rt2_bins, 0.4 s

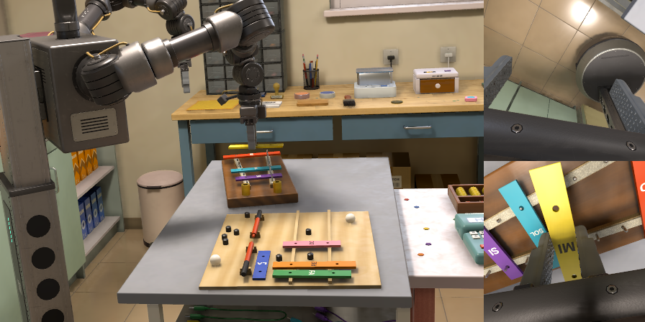R 517 -125 914, 0 0 -100, 57 82 0, 25. L 498 308 1035, 0 0 -100, -34 -94 0, 110. Base. Camera -386 -1871 1413, 43 86 -27, 89 -46 -7

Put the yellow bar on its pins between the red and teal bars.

0 132 149 107 128 129 161 210 128 128 128 128 128 128 0 128 128 128
